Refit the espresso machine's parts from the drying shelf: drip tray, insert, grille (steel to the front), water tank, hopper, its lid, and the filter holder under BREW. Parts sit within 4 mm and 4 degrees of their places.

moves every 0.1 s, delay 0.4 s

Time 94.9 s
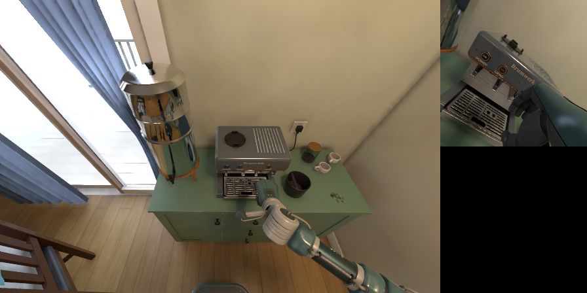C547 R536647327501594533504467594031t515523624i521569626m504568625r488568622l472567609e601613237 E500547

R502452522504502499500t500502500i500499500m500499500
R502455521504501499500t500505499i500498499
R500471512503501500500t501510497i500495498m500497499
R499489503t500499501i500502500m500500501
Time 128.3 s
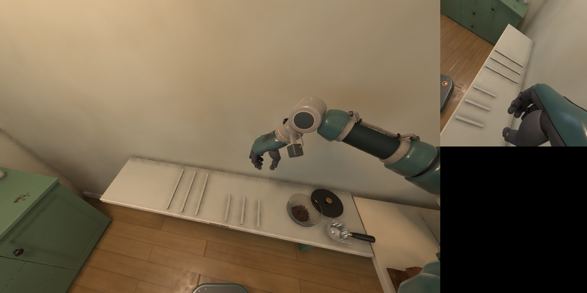C547 R536611332523597491410524535024t515527625i521566626m504567625r487567622l472569610e611562278 E500547

B489479480
B491481483
B492484485
B493487488
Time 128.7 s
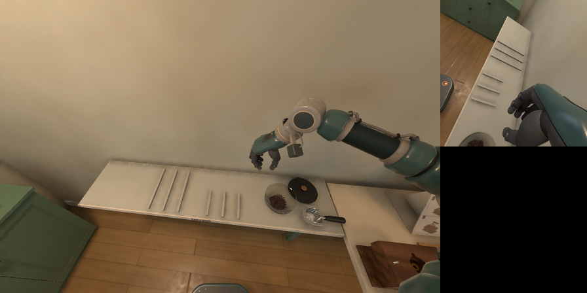C547 R536611332523597491410524535024t515527625i521566626m504567625r487567622l472569610e611562278 E500547

B494490490
B496492493
B498495495
hold
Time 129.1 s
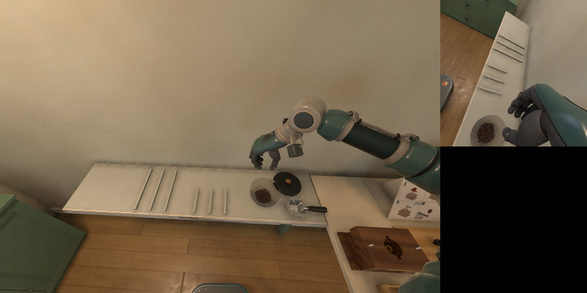C547 R536611332523597491410524535024t515527625i521566626m504567625r487567622l472569610e611562278 E500547

hold
hold
hold
hold
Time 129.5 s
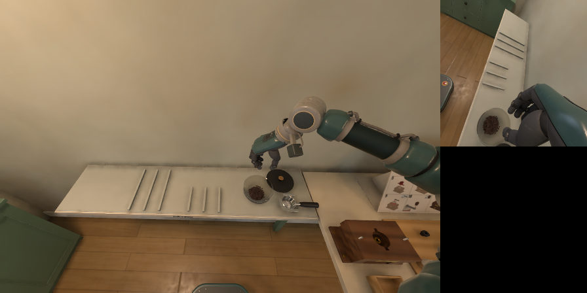C547 R536611332523597491410524535024t515527625i521566626m504567625r487567622l472569610e611562278 E500547

R496517506
R492534514
R489543517500501500500
R489541517
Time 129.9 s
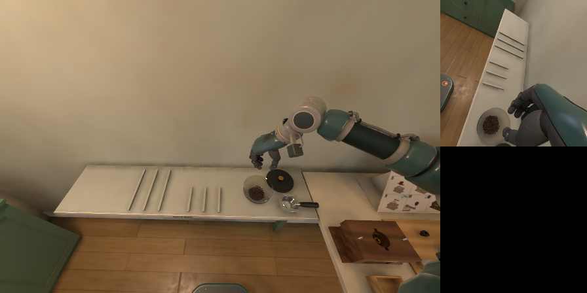C547 R537611332523597491410524535024t515527625i521566626m504567625r487567622l472569610e611562278 E500547

R490541516
R491541515
R491541516e485516512
R491541516501501500500e483516513
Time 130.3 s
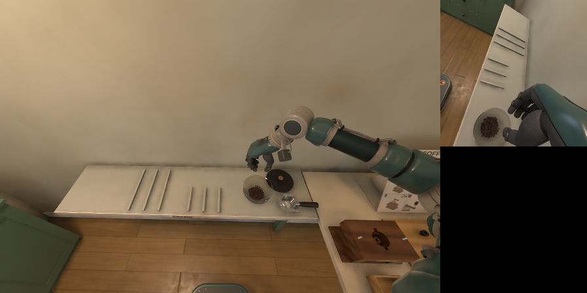C547 R534622337523597491410524536024t515527625i521566626m504567625r487567622l472569610e608567282 E500547

R490541516e482518512
R491538515
R494523509
hold
